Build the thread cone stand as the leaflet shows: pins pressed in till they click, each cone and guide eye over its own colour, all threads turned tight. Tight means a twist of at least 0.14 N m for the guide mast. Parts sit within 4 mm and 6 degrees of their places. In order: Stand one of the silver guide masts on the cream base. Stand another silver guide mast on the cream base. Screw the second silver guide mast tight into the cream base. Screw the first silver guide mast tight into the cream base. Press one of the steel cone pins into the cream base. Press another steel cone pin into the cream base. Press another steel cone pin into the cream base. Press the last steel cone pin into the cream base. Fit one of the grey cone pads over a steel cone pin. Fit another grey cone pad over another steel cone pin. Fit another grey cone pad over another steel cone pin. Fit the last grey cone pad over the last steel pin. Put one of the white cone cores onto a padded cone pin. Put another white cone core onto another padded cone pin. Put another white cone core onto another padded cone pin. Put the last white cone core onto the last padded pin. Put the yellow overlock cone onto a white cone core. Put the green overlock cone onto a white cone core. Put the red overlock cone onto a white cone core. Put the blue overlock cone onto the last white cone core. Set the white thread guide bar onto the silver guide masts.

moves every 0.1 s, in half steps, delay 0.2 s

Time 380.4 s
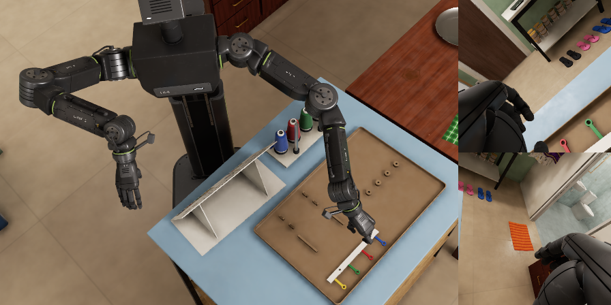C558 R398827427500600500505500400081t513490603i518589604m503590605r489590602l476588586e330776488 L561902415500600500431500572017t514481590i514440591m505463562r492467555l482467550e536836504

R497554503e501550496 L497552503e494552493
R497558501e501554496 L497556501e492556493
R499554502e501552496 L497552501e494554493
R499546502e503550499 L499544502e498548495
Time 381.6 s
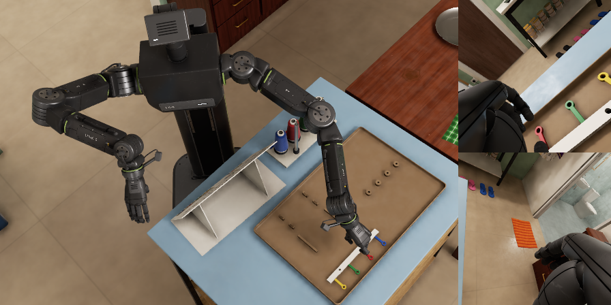C558 R398852426500600500505500400081t513490603i518589604m503590605r489590602l476588586e330801488 L561926414500600500431500572017t514481590i514440591m505463562r492467555l482467550e536860504

hold
hold
hold
L496520499
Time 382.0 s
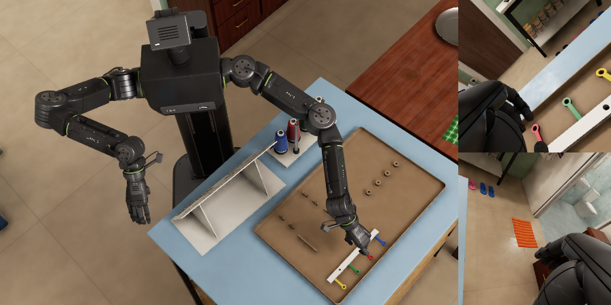C558 R398853427500600500505500400081t513490603i518589604m503590605r489590602l476588586e330802488 L561928415500600500431500572017t514481590i514440591m505463562r492467555l482467550e536861504

L497540497
L496562494
L498572495
L497568497500500500500
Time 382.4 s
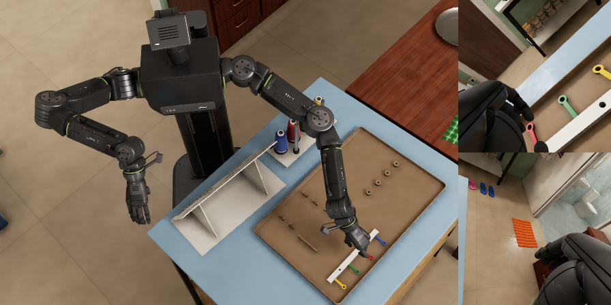C558 R398853427500600500505500400081t513490603i518589604m503590605r489590602l476588586e330802488 L561934414500600500431500572017t514481590i514440591m505463562r492467555l482467550e533864502

L497554501
L497530503
L499512504
hold
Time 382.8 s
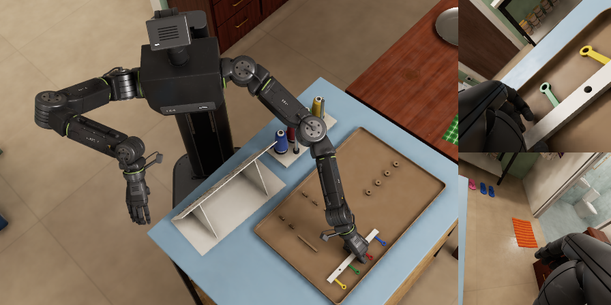C558 R398853427500600500505500400081t513490603i518589604m503590605r489590602l476588586e330802488 L561944413499600500431500573017t514481590i514441591m505463562r492467555l482467550e528870498

Li500500501
hold
Lt500498500i500502501
Lt500495500i500504501
hold
Li500504501
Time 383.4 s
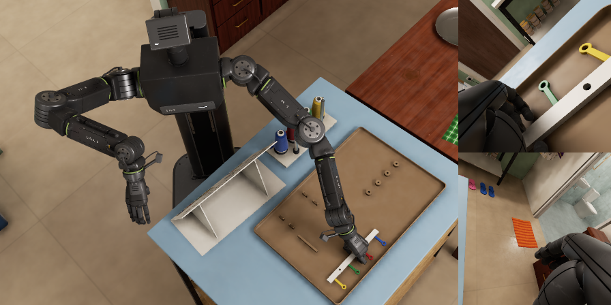C558 R398853427500600500505500400081t513490603i518589604m503590605r489590602l476588586e330802488 L561944413500600500431500572016t514481590i514441591m505463562r492467555l482467550e527870498

Lt500501501i500504501
Lt500503501
Lt500503500i500504500
Lt500503500i500505500
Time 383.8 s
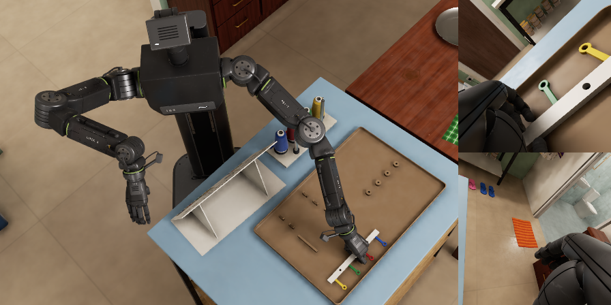C558 R398853427500600500505500400081t513490603i518589604m503590605r489590602l476588586e330802488 L561944413500600499431500572013t514478590i514442591m505463562r492467555l482467550e527870498

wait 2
Li500504501
hold
Li500504501
hold
Li500505500
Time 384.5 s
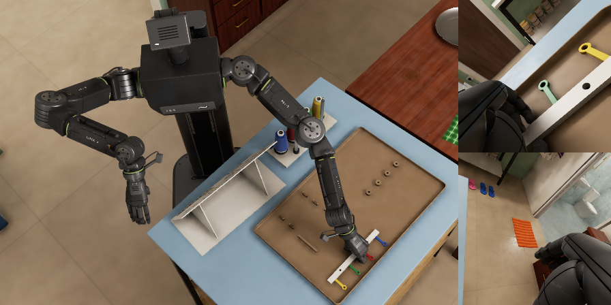C558 R398853427500600500505500400081t513490603i518589604m503590605r489590602l476588586e330802488 L561944413500600499431500572013t514480590i515446591m505464562r492467555l482467550e527870498

hold
hold
Li500504501
hold
Li500504501
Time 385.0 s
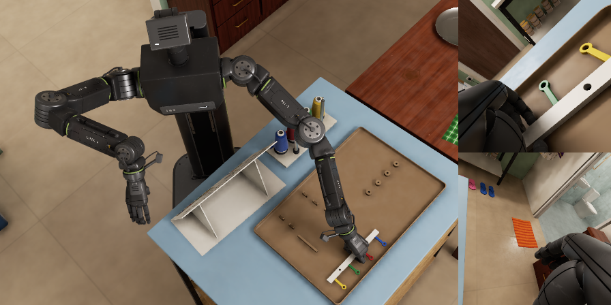C558 R398853427500600500505500400081t513490603i518589604m503590605r489590602l476588586e330802488 L561944413500600500431500572011t514480590i515449591m505464562r492467555l482467550e527870498

Li500505500
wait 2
Lt500498500i500501500
Lt501495499i501503499m500500499r500499499l501500499
Lt501493498i501506497m500500497r500500497l501500498
Lt500493498i501507497
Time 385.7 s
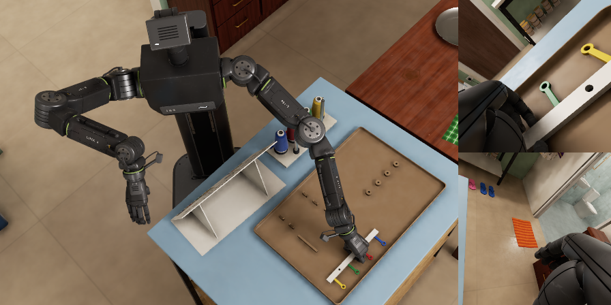C558 R398853427500600500505500400081t513490603i518589604m503590605r489590602l476588586e330802488 L561944413500600500431500572010t514480590i515451591m505464562r492467555l482467550e527870498

Lt500494498i501508497m500500497l500500498
Lm500500497r500500498l500500498
Li502509496r500500498
Lm500500497r500500498l500500498
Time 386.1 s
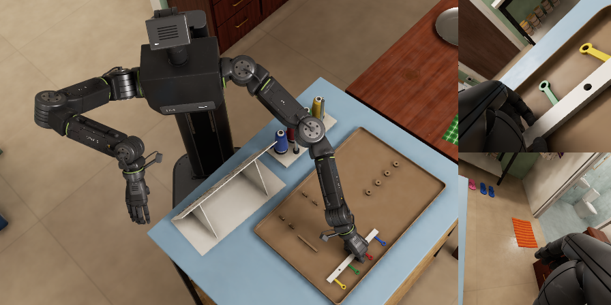C558 R398853427500600500505500400081t513490603i518589604m503590605r489590602l476588586e330802488 L560944413500600500431500572007t514476591i515450591m505463558r492467553l482467547e527870498

Lr499500498
R500498500
R500492500e501494498 L497498501m500500498r500500498l500499498e496494494
R500480500e501482498 L497486501e496482494
R499466502e501466498 L497468501e495466496
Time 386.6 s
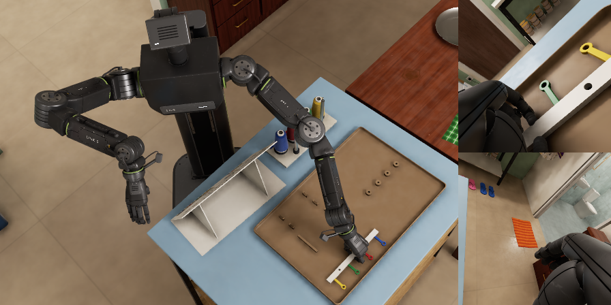C558 R398853427500600500505500400081t513490603i518589604m503590605r489590602l476588586e330802488 L561944413500600500431500572007t515476591i516450592m505463555r492467550l482467545e527870498

R499450504e501454498 L499448504m500499499r500499499l500499499e499452497
R498438506e502446501 L498434506e502442501
R496432505e502444501 L498430506e504440501
R497438503e503446499 L497436503e501444498
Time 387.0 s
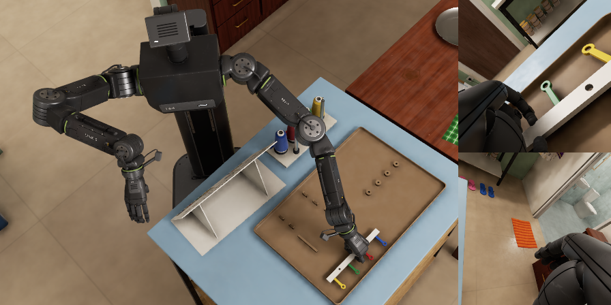C558 R398847426500600500505500400081t513490603i518589604m503590605r489590602l476588586e330795488 L561938413500600500431500572007t515476591i516450592m505463553r492466548l482465543e528862498

R497444501e503448499 L497442503r499499499e497448497
R497448501e503448497 L497444501e495450496
R499448502e503448497 L499444504e495450496
R499446504e501448496 L499442504e495448496
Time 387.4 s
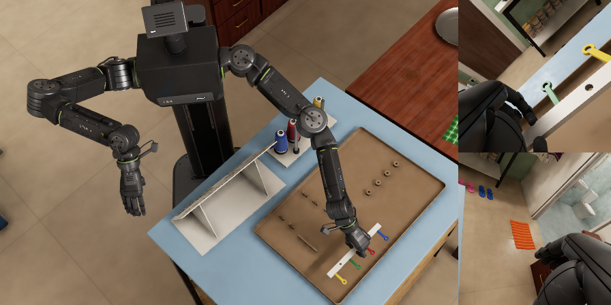C558 R398836427500600500505500400081t513490603i518589604m503590605r489590602l476588586e330785489 L560927413500600500431500572007t515476591i516450592m505462553r492465547l482465543e528852498

R499444504e501446496 L497442503e495446496
R497444503e501446498 L497442503e494446493
R497442503e503446499 L497442503e496446494
R497444501e503448499 L497442503e495448496
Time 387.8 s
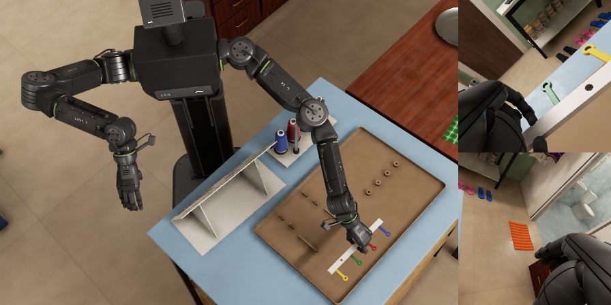C558 R398828427500600500505500400081t513490603i518589604m503590605r489590602l476588586e330778488 L561919413500600500431500572007t515476591i516450592m505462553r491465547l482465543e528845499

R497450501e503450497 L497448503e494450493
R499460504e502454494 L499458504e486456491
R499474504e501468496 L499472504e487472489
hold
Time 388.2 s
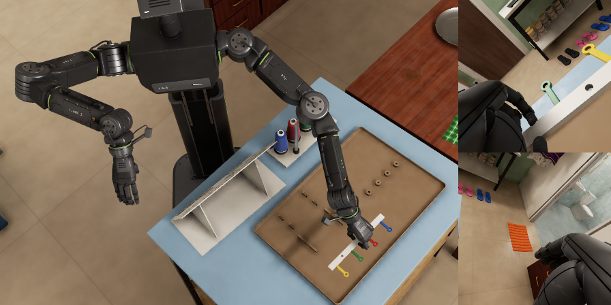C558 R398817426500600500505500400081t513490603i518589604m503590605r489590602l476588586e330766488 L560909413500600500431500572007t515476591i516450592m505462553r491465547l482465543e528834498

hold
hold
L497476503500508500500
R497498503 L496456505500520500500
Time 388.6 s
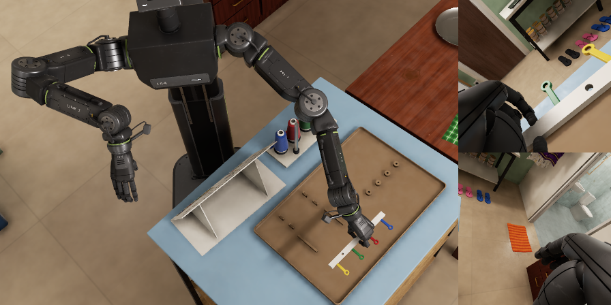C558 R398815427500600500505500400081t513490603i518589604m503590605r489590602l476588586e330764488 L561907413500600500431500572007t515476591i516450592m505462553r491465547l482465543e527832498

L497434509500532500500
L496424516500538500500
L494422521500544500500
L492424527498546499500
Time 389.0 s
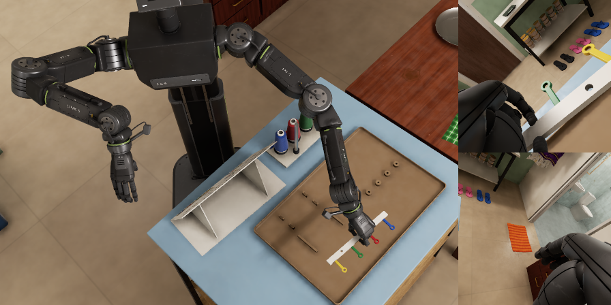C558 R398815427500600500505500400081t513490603i518589604m503590605r489590602l476588586e330764488 L560900414500600500441500580007t515476591i516450592m505462553r491465547l482465543e534827503

L490430535498546499500
L487436540500546500500
L487446548499546502500
L485454552499546502500
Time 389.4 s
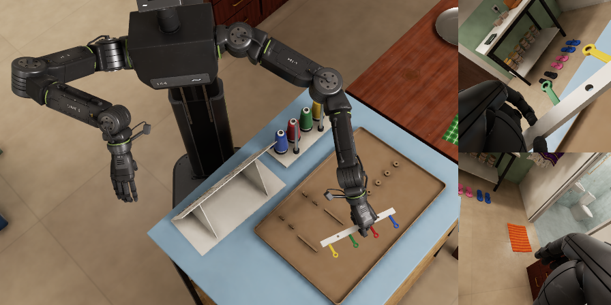C558 R398815427500600500505500400081t513490603i518589604m503590605r489590602l476588586e330764488 L559887418501600499464501593007t514476591i516450592m505462553r491465547l482465543e542821513

L485462558499546502500
L482468560500546500500
L482476561502546501500
L484484562502546501500
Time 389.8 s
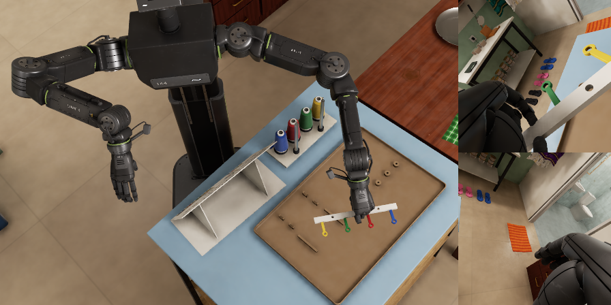C558 R398815427500600500505500400081t513490603i518589604m503590605r489590602l476588586e330764488 L557880427501600499491501600007t514476591i516450592m505462553r491465547l482465543e547816524

L484488562501546503500
L484492562499546502500
L484494562499546502500
L484496560499546502500
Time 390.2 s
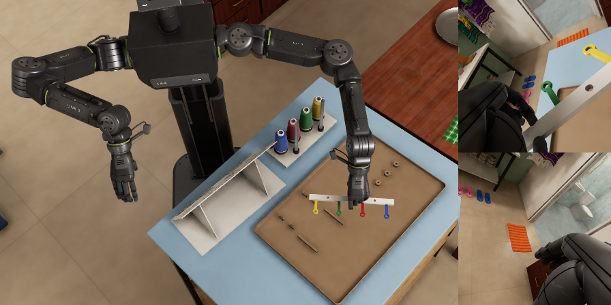C558 R398815427500600500505500400081t513490603i518589604m503590605r489590602l476588586e330764488 L554877437501600499518501598007t514476591i516450592m505462553r491465547l482465543e550813532

L484498560501546503500
L482498560499546502500
L484498560499546502500
L484498560500548500500
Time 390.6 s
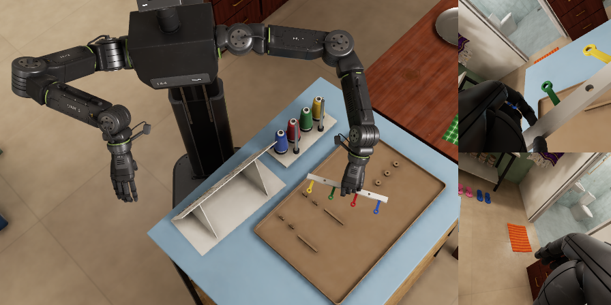C558 R398815427500600500505500400081t513490603i518589604m503590605r489590602l476588586e330764488 L552877447500600499544501590007t514476591i516450592m505462553r491465547l482465543e551810538

L484498560502546501500
L484498560502546501500
L485498558501546503500
L485500558501546503500
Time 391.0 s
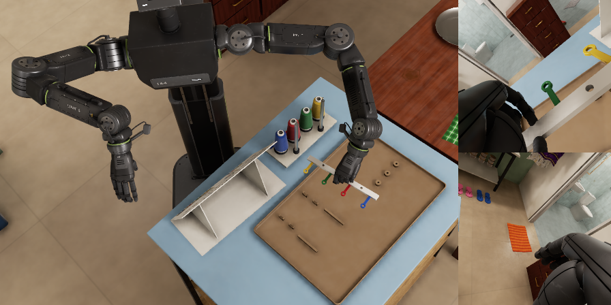C558 R398815427500600500505500400081t513490603i518589604m503590605r489590602l476588586e330764488 L550877457500600499567501575007t514476591i516450592m505462553r491465547l482465543e551807542

L485498558501546503500
L484498560500546500500
L484498560500546500500
L484500562502546501500
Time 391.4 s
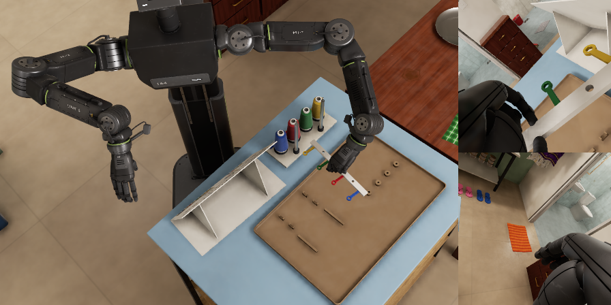C558 R398815427500600500505500400081t513490603i518589604m503590605r489590602l476588586e330764488 L547877467499600499584502554007t514476591i516450592m505462553r491465547l482465543e552805544

L484500562502546501500
L484500562502546501500
L484498560502546501500
L484498562502546501500
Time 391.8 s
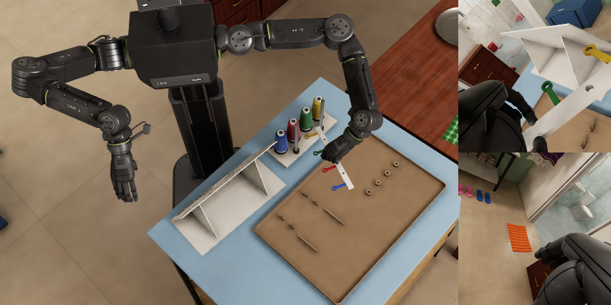C558 R398815427500600500505500400081t513490603i518589604m503590605r489590602l476588586e330764488 L545877477499600499596502529007t514476591i516450592m505462553r491465547l482465543e552803547

L484498562502546501500
L483500564501546503500e501494515
L482500566502546501500e499492515
L482498566502548501500e499494519
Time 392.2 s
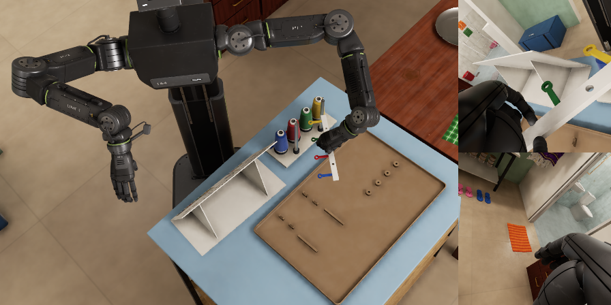C558 R398815427500600500505500400081t513490603i518589604m503590605r489590602l476588586e330764488 L542877488498600500600502502007t514476591i516450592m505462553r491465547l482465543e551800550

L482498568502548501500e498488518
L482498568502546501500
L481500570502546501500
L481498574502546501500e496474518
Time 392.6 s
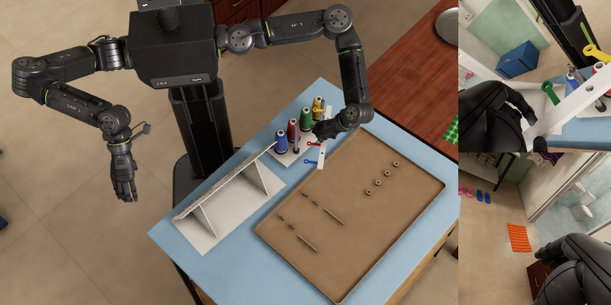C558 R398815427500600500505500400081t513490603i518589604m503590605r489590602l476588586e330764488 L539877499498600501596502474007t514476591i516450592m505462553r491465547l482465543e551798553

L481498576501546503500e494462511
L480498578502546501500e492452510
L479498582502546501500e490446505
L477498585502544501500t501496498i501510495r500499500e487440506
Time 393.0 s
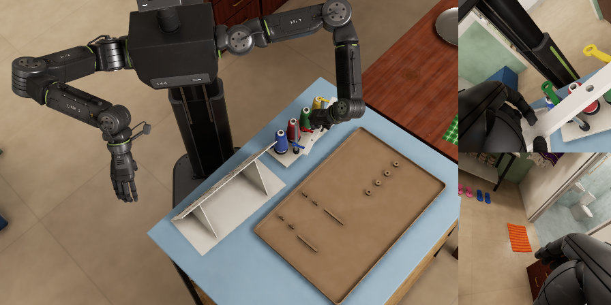C558 R398815427500600500505500400081t513490603i518589604m503590605r489590602l476588586e330764488 L536877511498600501586503449007t514476591i516450592m505462553r491465547l482465543e550792557

L476502595502532501500e483436511
L474508601502518501500e482444521
L479522582e489470513
L485534552500502500500
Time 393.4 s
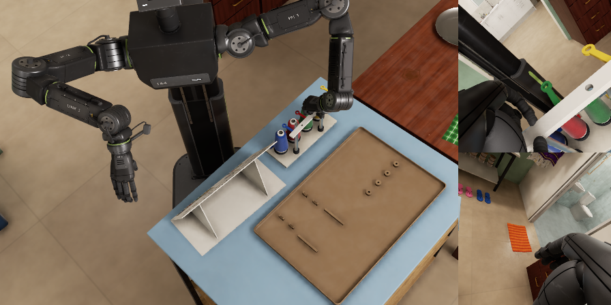C558 R398815427500600500505500400081t513490603i518589604m503590605r489590602l476588586e330764488 L532878526498600502572503430007t515476591i516450592m505462553r491464547l482465543e547781559

L493528525
L497516509
hold
hold
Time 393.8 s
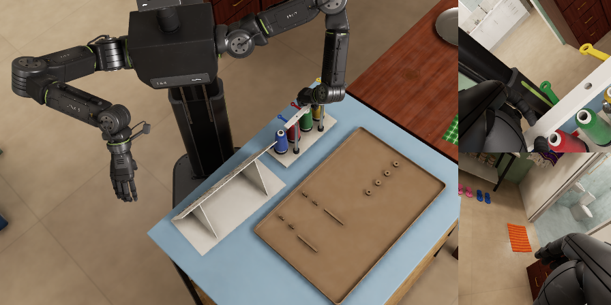C558 R398815427500600500505500400081t513490603i518589604m503590605r489590602l476588586e330764488 L530882535498600502570503429007t515476591i516451592m505462553r491464547l482465543e547781559

hold
L500516506499504502500
L504530508499508502500
L502532507499508502500
